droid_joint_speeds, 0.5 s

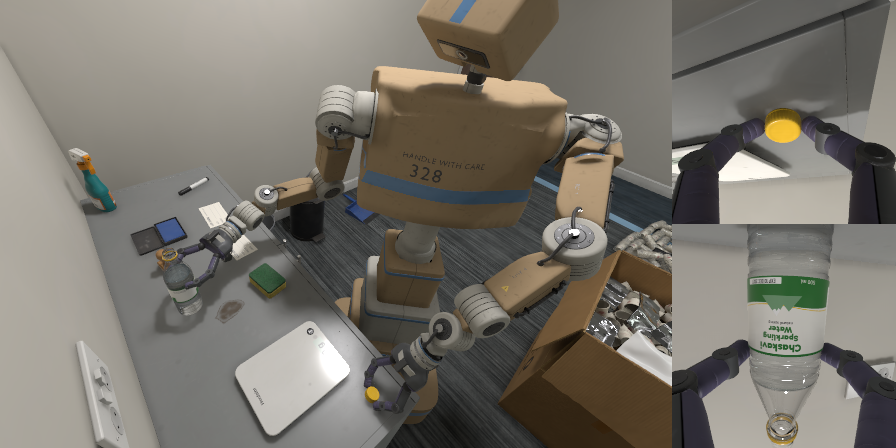R joints -25 0 59 105 -30 -1 -69, 282 -617 121, 87 -46 -18, 47 88 1, 56, tips 0 -36 145, 0 37 146. L joints 73 -14 -120 51 -24 -2 6, 448 -124 16, 26 -52 -82, 90 45 0, 30, tips 0 23 146, 0 -24 146. Torso joints 571. Camera 717 -234 740, -75 -3 -66, -11 99 7

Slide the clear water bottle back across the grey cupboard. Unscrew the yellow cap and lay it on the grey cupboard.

[-0.13, -0.10, 0.04, 0.14, -0.03, 0.04, 0.06, 0.35, 0.000, -0.024, 0.002, 0.000, 0.025, 0.001, 0.13, 0.13, 0.08, 0.30, -0.07, -0.11, 0.07, 0.54, 0.000, 0.020, 0.000, 0.000, -0.021, 0.000, 0.000]
